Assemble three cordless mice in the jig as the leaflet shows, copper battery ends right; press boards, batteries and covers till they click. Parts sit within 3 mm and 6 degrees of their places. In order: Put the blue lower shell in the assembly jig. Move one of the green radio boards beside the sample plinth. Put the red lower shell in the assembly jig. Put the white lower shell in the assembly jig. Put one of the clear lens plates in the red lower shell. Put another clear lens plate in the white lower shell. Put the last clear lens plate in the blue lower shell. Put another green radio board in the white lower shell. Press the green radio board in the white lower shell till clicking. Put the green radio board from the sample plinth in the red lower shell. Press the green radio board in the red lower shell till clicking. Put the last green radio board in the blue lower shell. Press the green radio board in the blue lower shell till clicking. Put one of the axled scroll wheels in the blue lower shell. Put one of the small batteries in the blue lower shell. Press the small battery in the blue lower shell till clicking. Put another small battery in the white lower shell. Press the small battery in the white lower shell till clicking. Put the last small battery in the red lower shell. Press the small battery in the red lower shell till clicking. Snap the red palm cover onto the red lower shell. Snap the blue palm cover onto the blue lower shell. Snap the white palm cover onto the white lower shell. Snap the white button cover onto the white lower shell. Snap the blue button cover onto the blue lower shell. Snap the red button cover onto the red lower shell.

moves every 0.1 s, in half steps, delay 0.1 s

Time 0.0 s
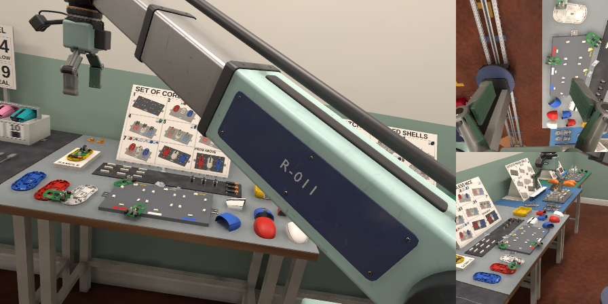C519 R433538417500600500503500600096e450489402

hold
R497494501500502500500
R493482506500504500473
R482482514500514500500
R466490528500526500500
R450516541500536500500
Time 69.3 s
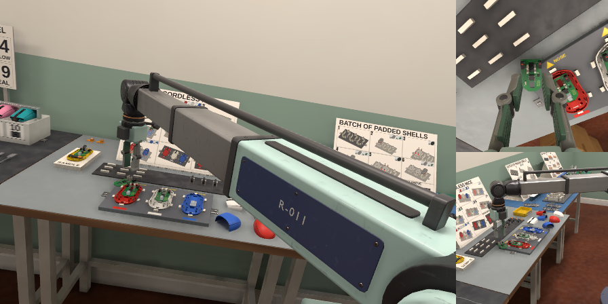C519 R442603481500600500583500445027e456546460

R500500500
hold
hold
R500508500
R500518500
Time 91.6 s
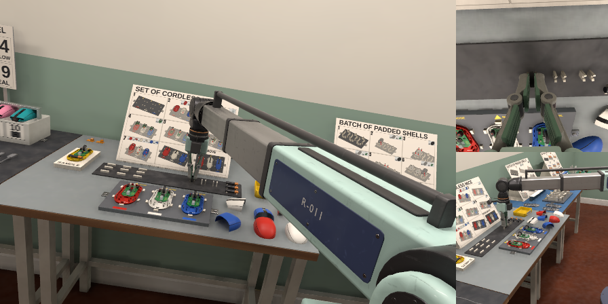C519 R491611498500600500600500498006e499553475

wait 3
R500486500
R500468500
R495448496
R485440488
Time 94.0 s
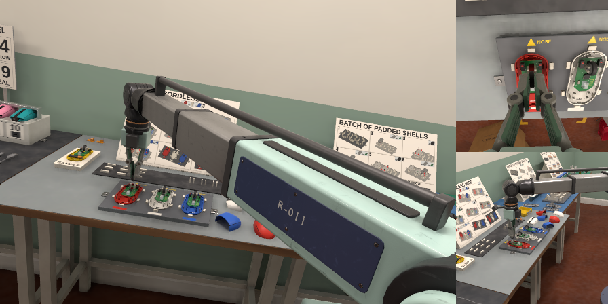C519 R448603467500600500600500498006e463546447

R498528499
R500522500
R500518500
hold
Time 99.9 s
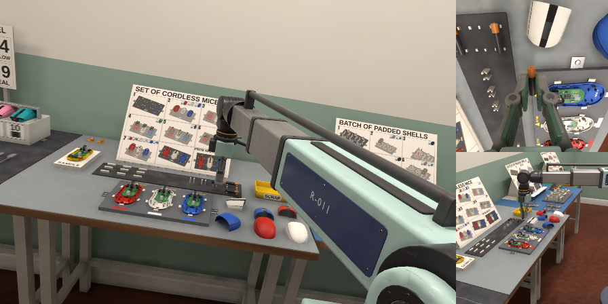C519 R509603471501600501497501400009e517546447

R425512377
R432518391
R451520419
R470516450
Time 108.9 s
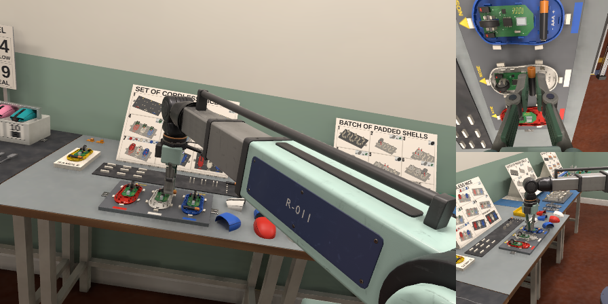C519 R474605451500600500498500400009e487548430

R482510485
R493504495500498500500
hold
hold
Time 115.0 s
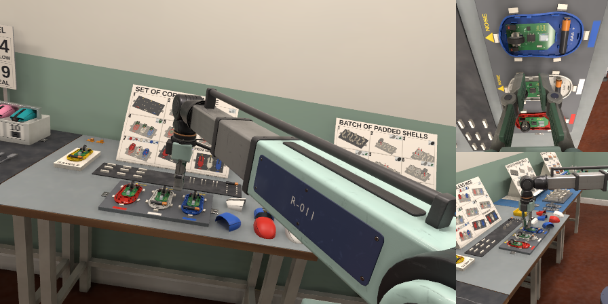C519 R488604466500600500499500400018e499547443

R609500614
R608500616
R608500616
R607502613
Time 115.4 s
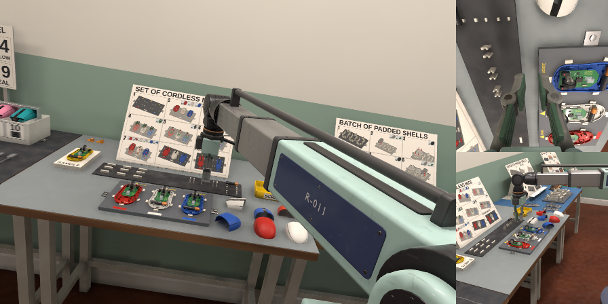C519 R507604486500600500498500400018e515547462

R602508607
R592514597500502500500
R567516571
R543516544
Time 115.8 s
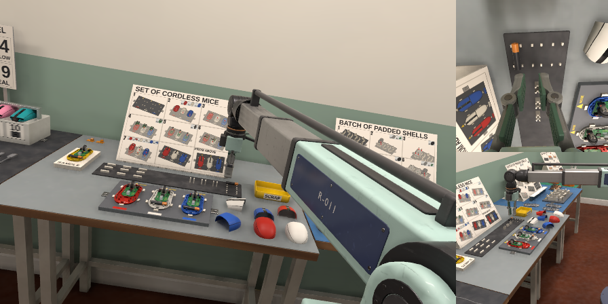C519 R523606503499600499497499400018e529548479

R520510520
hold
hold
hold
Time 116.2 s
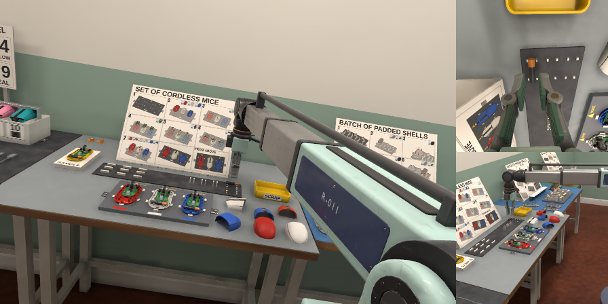C519 R526607506500600500497500400018e531549482

R498508499
R498516499
R498528499
R500536500
R500536500
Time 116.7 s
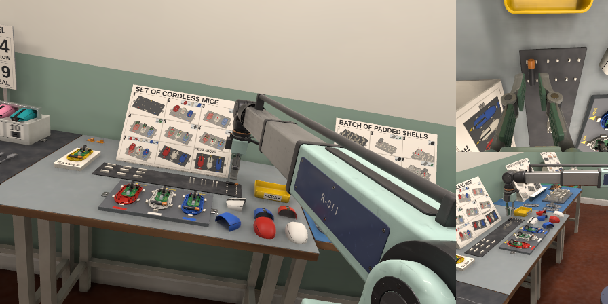C519 R526610506500600500497500400018e531553481

R500528500
R500516500
R500506500501500498482
R500502500
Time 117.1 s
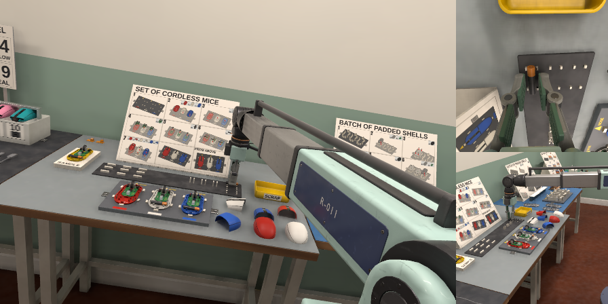C519 R526615506500600500497500400018e530556481

hold
hold
hold
hold
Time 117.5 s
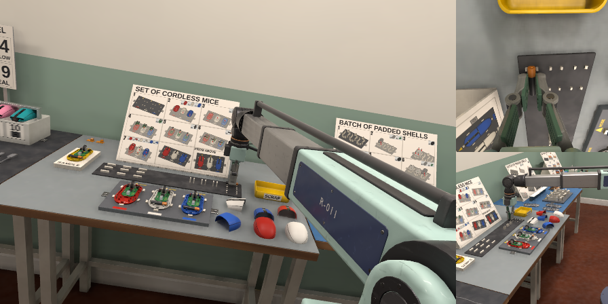C519 R526615506501600500497500400009e530556481

R500498500
R500486500
R496470499
R485448490
R468434477
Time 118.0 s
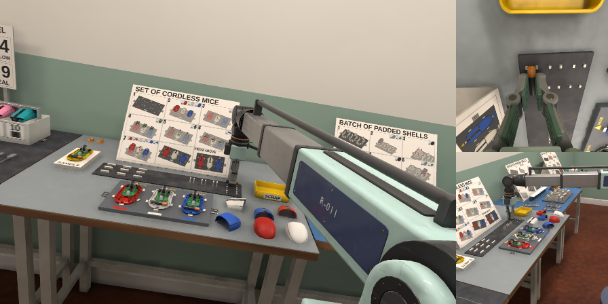C519 R525612506501600500497500400009e529552481

R440444456
R413466437
R391488422
R383496415
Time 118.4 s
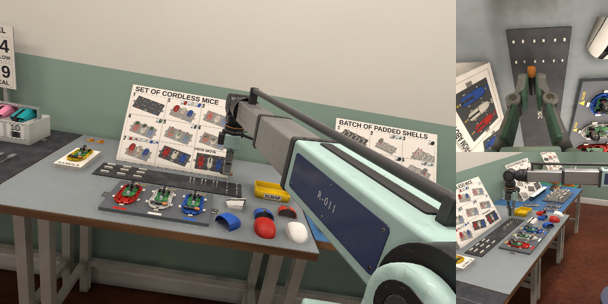C519 R516603499501600500497500400009e522546475

R380500411
R380500411499500502500
R378500411
R380500411
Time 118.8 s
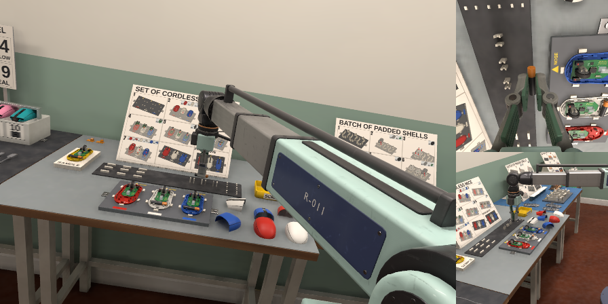C519 R493603482501600500497500400009e500546457

R378500411
R380500411
R378502411
R380504411
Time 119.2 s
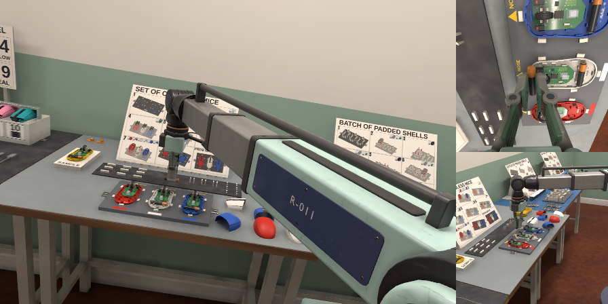C519 R471603467501600500497500400009e481546443

R386510418
R399518427
R426520446
R455518466
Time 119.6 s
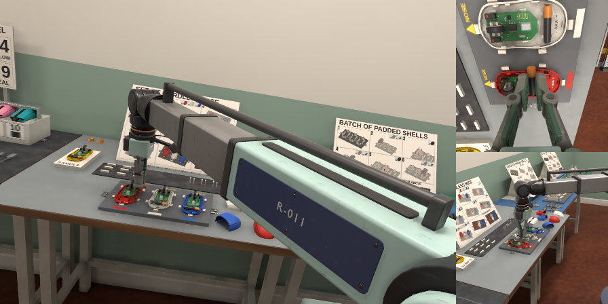C519 R452605453501600500497500400009e465548432

R480510484
hold
R498502499
hold
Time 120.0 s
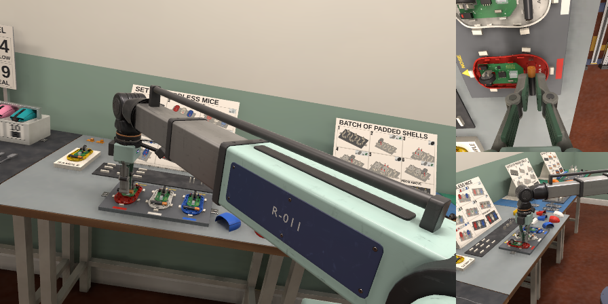C519 R448607450500600500497500400009e463549430

hold
R500508500
R500516500501498498500
R500522500
R500522500
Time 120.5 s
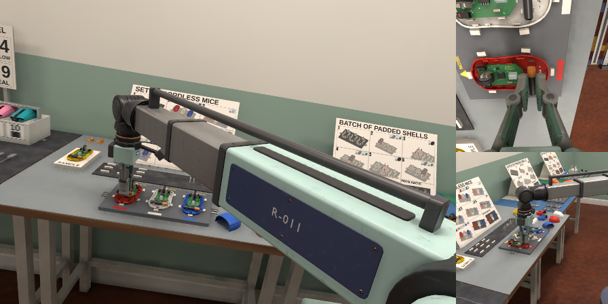C519 R448608450501600500498500400009e463550430

R500518500
R500514500
R500508500
R500506500500500500510
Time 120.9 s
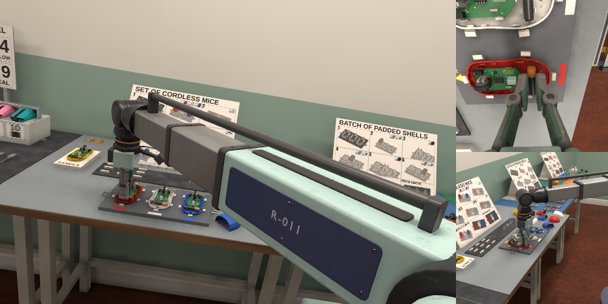C519 R448611450501600500498500400009e463553430

R500504500500500500505
hold
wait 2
R500496500
R500490500499500502500
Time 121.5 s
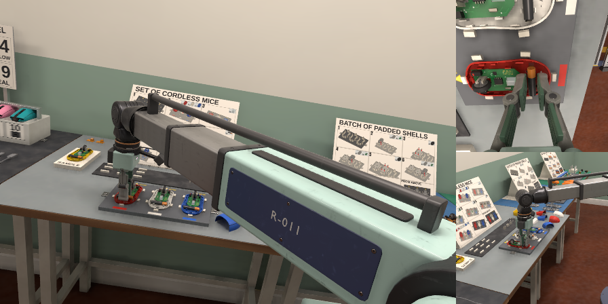C519 R448612450501600500498500400014e463554430

R500488500
R500490500
hold
hold
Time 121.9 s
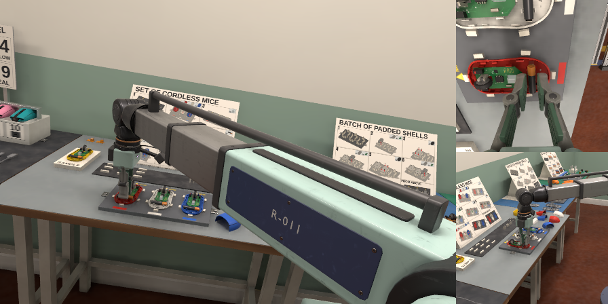C519 R448610450500600500498500400014e463552430

R500500500500500500493
hold
hold
hold
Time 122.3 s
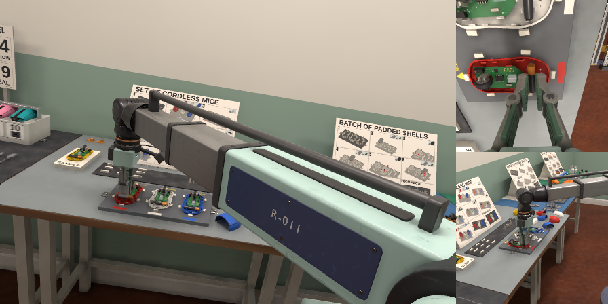C519 R448610450500600500498500400005e463552430

hold
R500504500
R500510500
R500516500
R500520500500500500497
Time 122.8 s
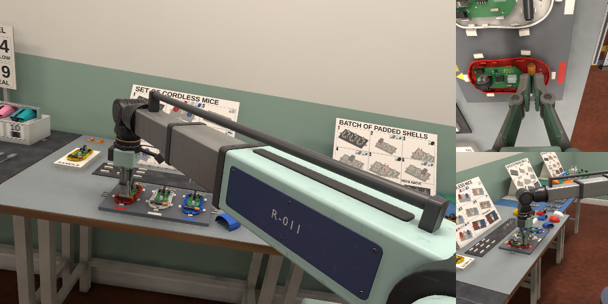C519 R448611450500600500498500400004e463553430

R500518500
hold
R500510500
R499502502
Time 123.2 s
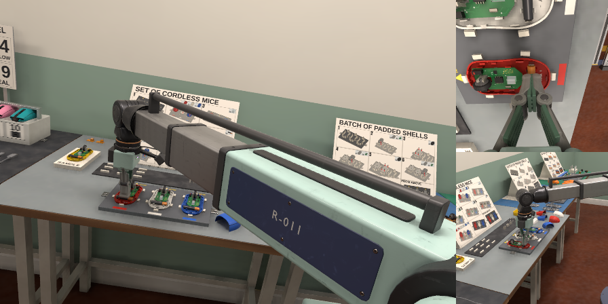C519 R448611450500600500498500400000e463553430

hold
hold
hold
R500502500
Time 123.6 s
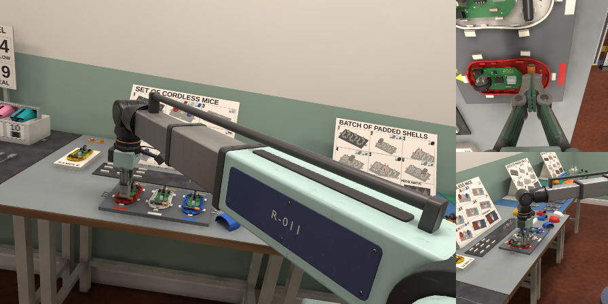C519 R448611450500600500498500400000e463553430

hold
hold
hold
R500488500500500500540
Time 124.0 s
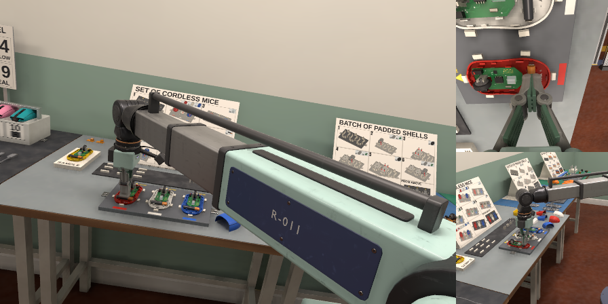C519 R448611450500600500498500400000e463553430

R502474501500500500540
R513456501500494500540
R530450499500486500540
R562462494500472500540
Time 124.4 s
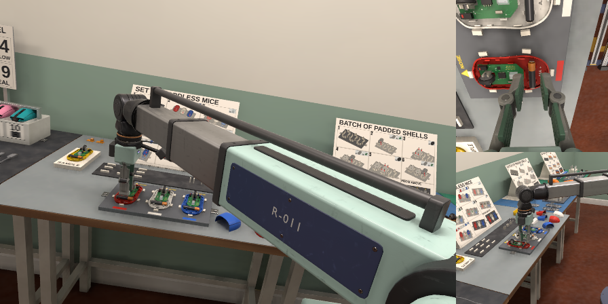C519 R450605450500600500501500400046e465548430

R594480489500456500528
R621494486500444500500
R635500487500436500500
R642500488500434500500
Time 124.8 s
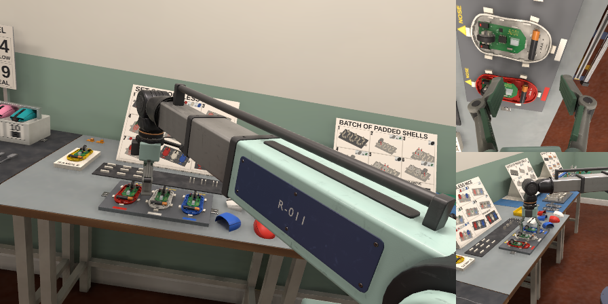C519 R469602448500600500531500405074e483545427

R642500486501432498500
R642500486501432498500
R642500486499432497500
R642500486498432499500
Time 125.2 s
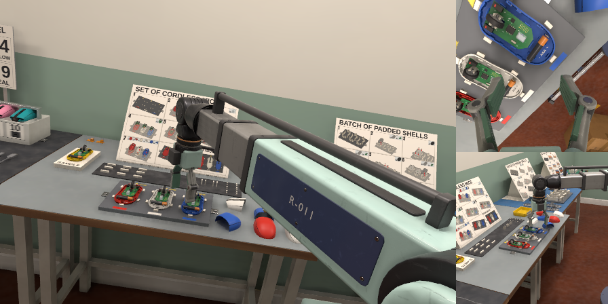C519 R494602445500600500567500426074e505545423

R642500486500432500500
R641500485501434498500
R641500485501434498500
R642502488501432498500
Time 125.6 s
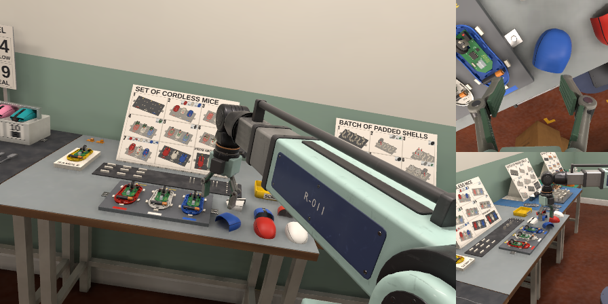C519 R519602442500600500591500458074e527545419

R640504487501432498500
R631510488501438498500
R614518488501446498500
R582520493499460497500
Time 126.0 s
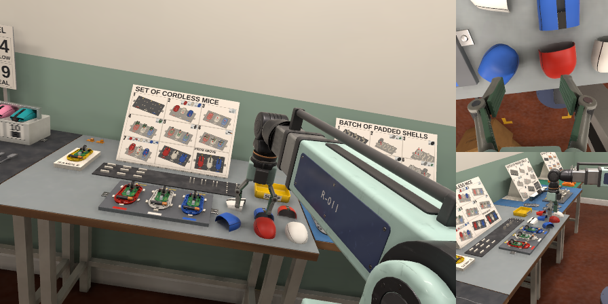C519 R542604440499600500600501495074e546547415

R551516496499476497500
R522510500501488498500
R509504499500496500500
hold
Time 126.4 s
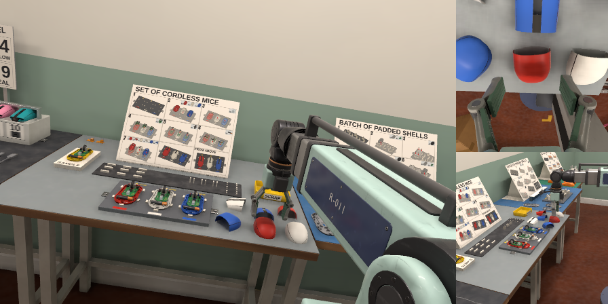C519 R549606439500600500600500506074e552548415

R500500500
hold
R497502501
R499512502
R499524502500502500500
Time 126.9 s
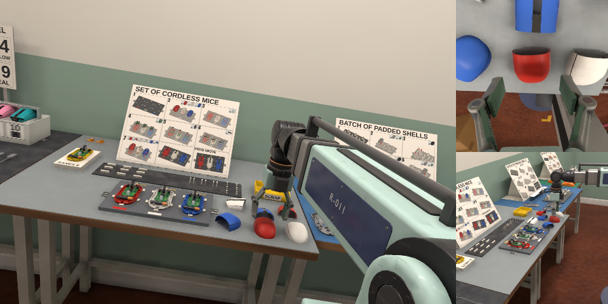C519 R549606440500600500600500506074e552549415

R499540502
R499550502
R500550500
R500540500
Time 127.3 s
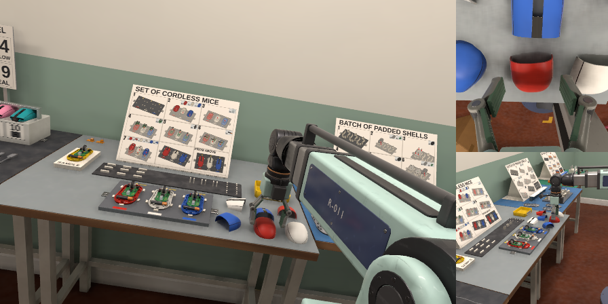C519 R548614440500600500600500505074e552555415

R500522500
R500508500500500500473
hold
hold
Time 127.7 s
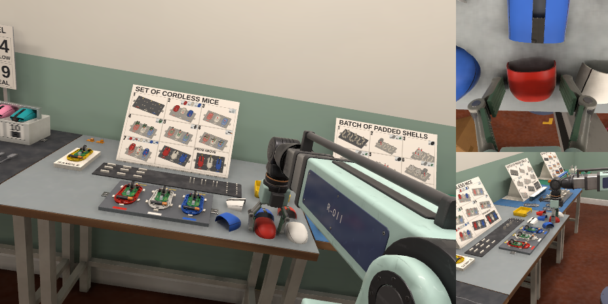C519 R549617440500600500600500505067e552557415

R500500500
hold
hold
R500498500
R500486500
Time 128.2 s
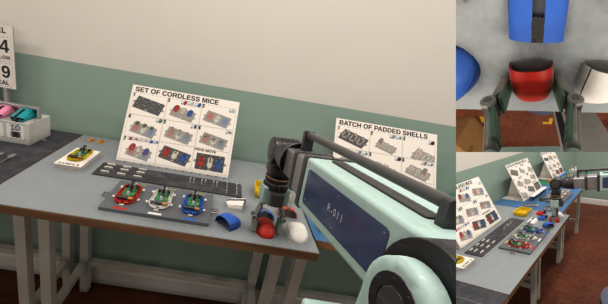C519 R549617440500600500600500505055e552557415

R496470500
R473442503500502500500
R447424505
R407432509
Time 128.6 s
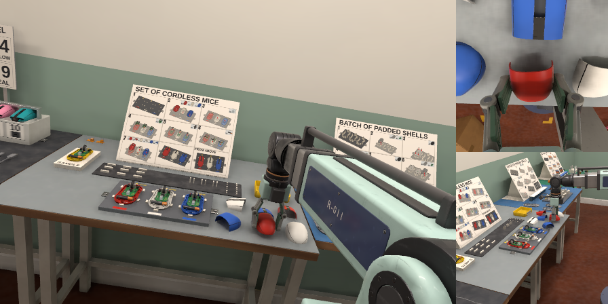C519 R546611440500600500600500505055e548550416

R377454513500502500500
R355480515500504500500
R348492517
R346500516
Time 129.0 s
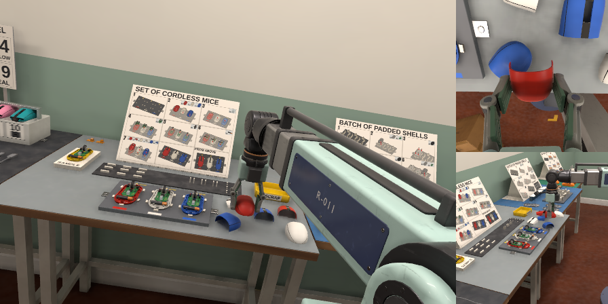C519 R525603442501600500600499503055e529546419

R346500516499504502500
R346502516
R346500516
R346500516501502503500
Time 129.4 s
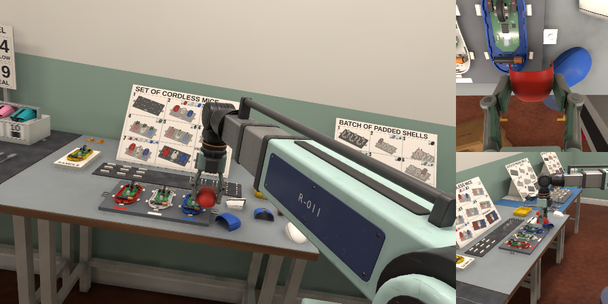C519 R498603445501600500600499501055e505546424

R346500516501504503500
R346500516
R348502517500504500500
R357508516
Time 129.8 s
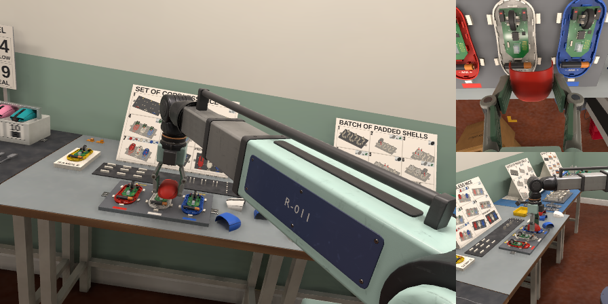C519 R471603449500600500600500499055e481546428

R370514515
R406516511499502502500
R440514505
R474510501
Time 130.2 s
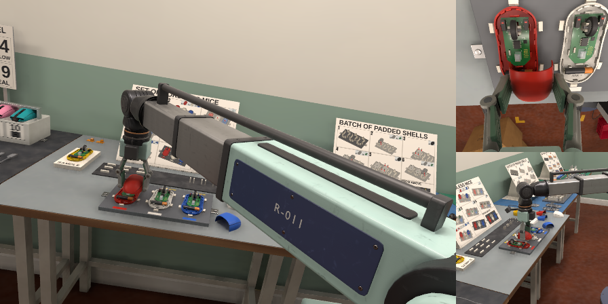C519 R450605451501600500600499498055e464548432

hold
hold
hold
hold
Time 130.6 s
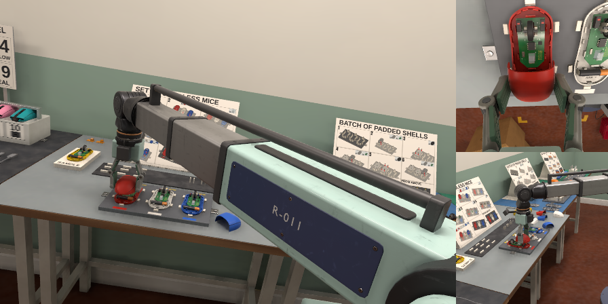C519 R448606451500600500600500498059e463548432

R499510502
R501522503498502499500
R501532503
R499536502
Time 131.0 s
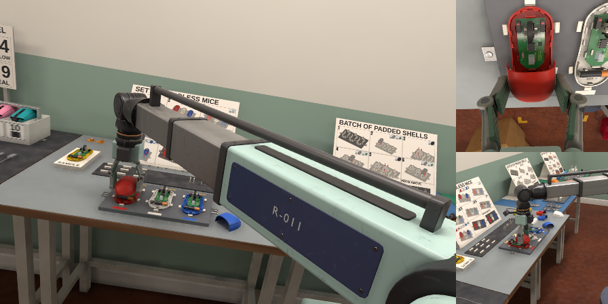C519 R448608451500600499600500497060e463551432

R500532500
R500526500
R500522500
R500524500
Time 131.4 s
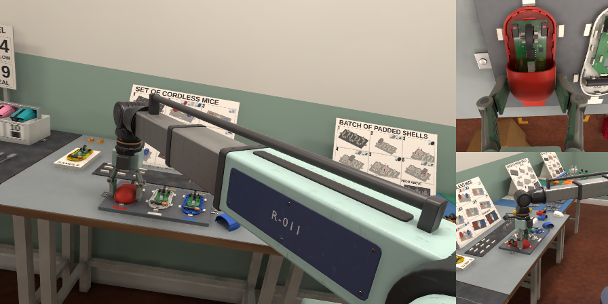C519 R448613451500600499600500497061e463555432

hold
hold
R500510500
R500502500
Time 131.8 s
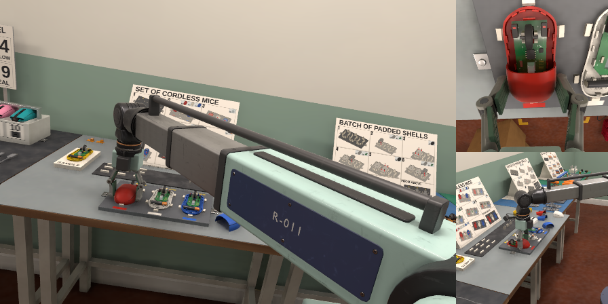C519 R448613451500600500600500497061e463555432

R500500500
hold
hold
R500500500500500500511
hold
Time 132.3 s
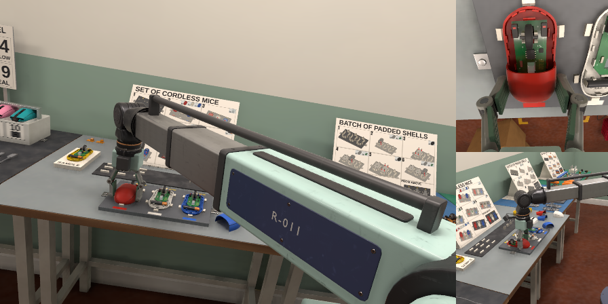C519 R448613451500600499600500497061e463555432

hold
hold
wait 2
R500494500
R500480500
